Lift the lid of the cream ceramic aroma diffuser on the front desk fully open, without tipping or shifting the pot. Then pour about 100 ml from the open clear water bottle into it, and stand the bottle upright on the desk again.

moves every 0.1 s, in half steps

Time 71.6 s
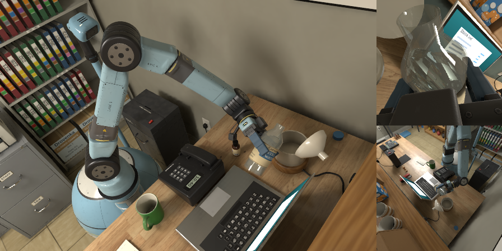C546 R533685380537522410455419462071e433591425

R517530476480494523500
R516530491482494521500
R512522502487496514500
R507512504491498508500
hold
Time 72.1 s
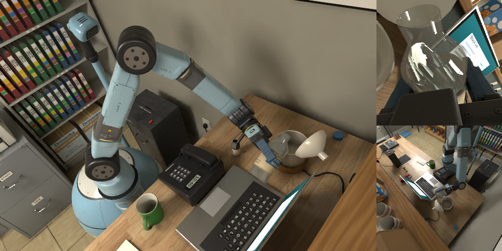C546 R537692378537516409468410471071e443597427

R499498502499500502500
hold
hold
hold
hold
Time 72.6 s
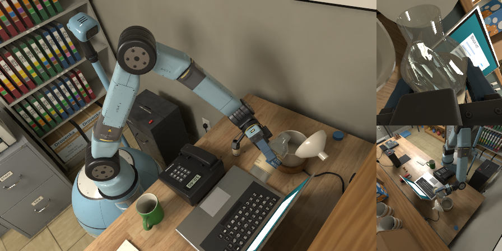C546 R537692378537516409468410471071e443598427

R496486499487500514500
R495480496474500527500
R496482499471500528500
R496486499475500525500
R498486499480500521500
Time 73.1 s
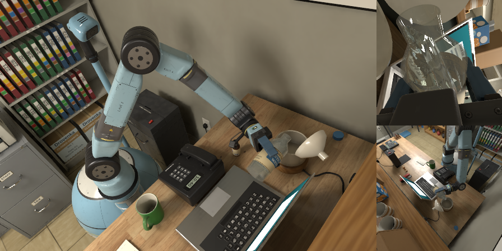C546 R536689377535505406489401491071e445599430

R500486500483500518500
R499488502
R499492502497500503500
hold
R499494502497500501500
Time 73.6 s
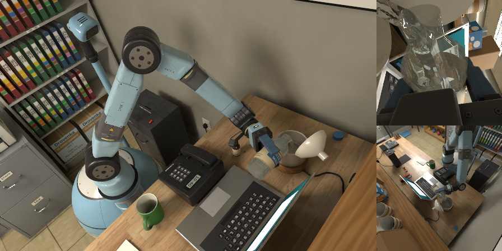C546 R536687377535502406495400496071e445600430

hold
R500496500499500502500
R498496499499500502500
R498494499
R499494502497500501500
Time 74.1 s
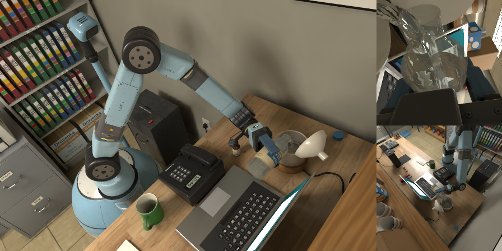C546 R536687377535501406496400497071e445600431

hold
R499494502
R498494499499500502500
hold
hold
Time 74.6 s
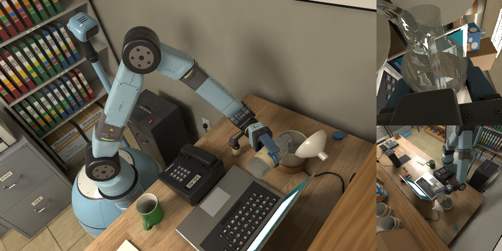C546 R536687377535501406498400498071e445600431

R499502502504500495500
R497508501510500489500
R498508499514500484500
R500504500518500479500
R501504503520500477500
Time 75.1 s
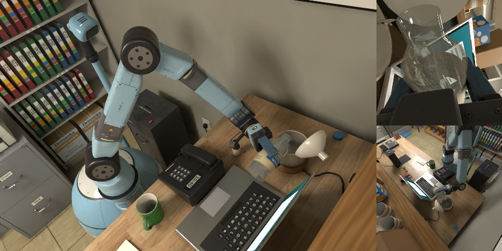C546 R536689377535507407483402486071e445599429

R501506503520500477500
R501508503520500479500
R501508503519500481500
R501504504513500487500
hold
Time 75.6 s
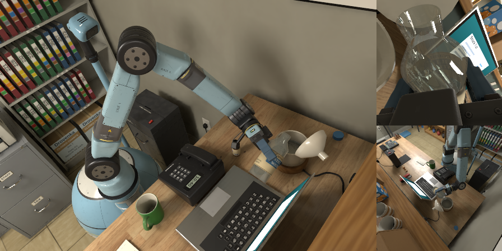C546 R537692378537516408468410471071e443598427

hold
hold
hold
R492484497504500493500
R487472496511502487500
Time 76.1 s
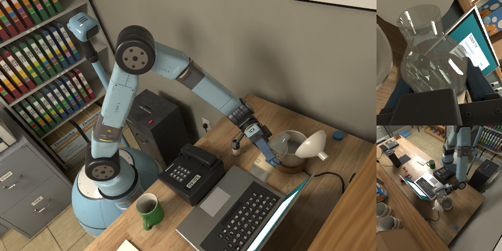C546 R536690378537517409465412469071e442597427

R480460508517504480500
R479458525522506474500
R479460544525508470500
R487472557525508470500
R492484567523508470500
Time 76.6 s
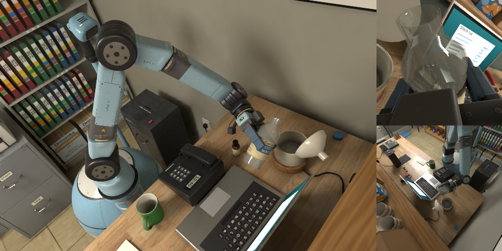C546 R531682388538527411442432455071e430590425

R494494568522508472500
R495498570523508470500
R497504571521508469500
R498512573521508469500
R501518572521508469500
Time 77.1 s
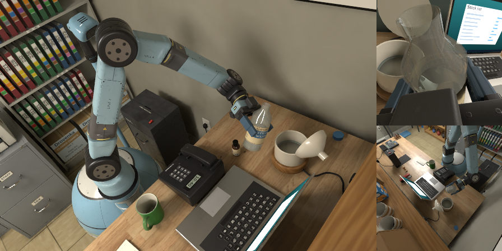C546 R531684407540534415423462449071e429590430

R501526572521508469500
R501536572519508468500
R502548568520508467500e524524542
R502558562519508468500
R502564545514508477500
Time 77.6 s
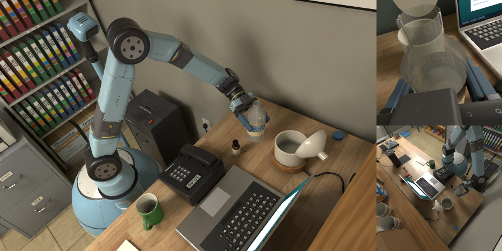C546 R532697425544537418413495452071e434595439

R500560525506506487500
R499540510
R499518504
R500504500
hold
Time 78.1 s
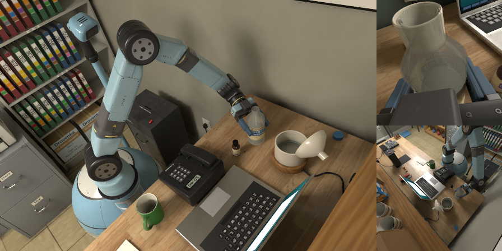C546 R532705427543537418412499453071e440600443

hold
R498498499501500498523
hold
R499498502
hold
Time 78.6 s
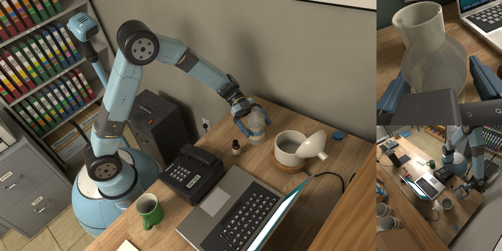C546 R532705427544537418412500453094e440600443

hold
hold
R496496507504500501500
R490490518507500504500
R479478537512500508500
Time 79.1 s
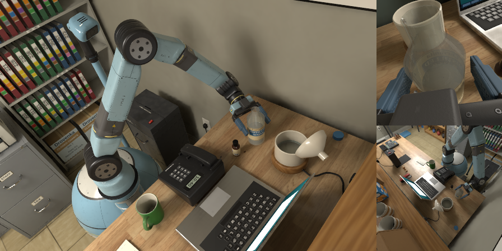C546 R531705428543539419412500453094e439599443

R468466559521500511500
R461452573527500513500
R459442577530500517500
R460436575530500517500
R462434569528500516500
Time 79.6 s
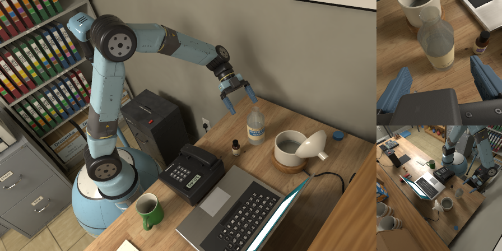C546 R520690449536565433412500453094e425589437

R468444557525500515500
R478458539518500510500
R489476521511500506500
R495490509
hold
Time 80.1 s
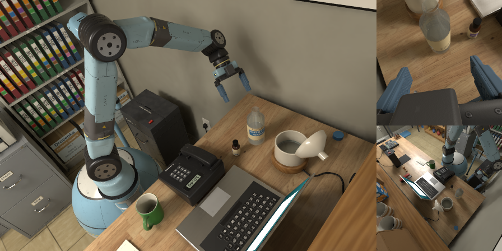C546 R516683456532574441412500453094e419586433

hold
hold
hold
hold
R500498500
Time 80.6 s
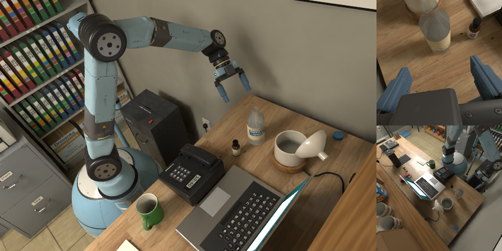C546 R516683456532574441412500453094e419586433

hold
hold
hold
hold
hold
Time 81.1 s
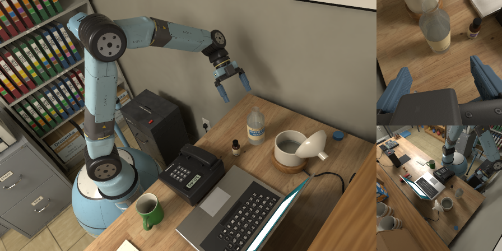C546 R516683456532574441412500453094e419586433

hold
hold
hold
hold
hold
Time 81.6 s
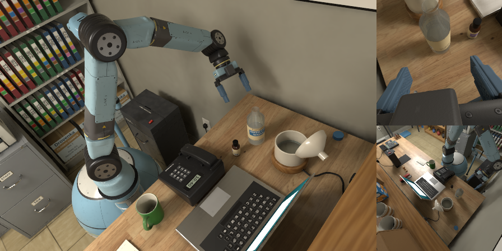C546 R516683456532574441412500453094e419586433

hold
hold
hold
hold
hold
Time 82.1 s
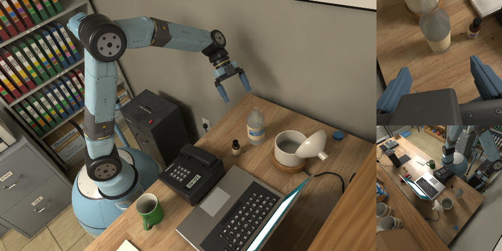C546 R516683456532574441412500453094e419586433

done
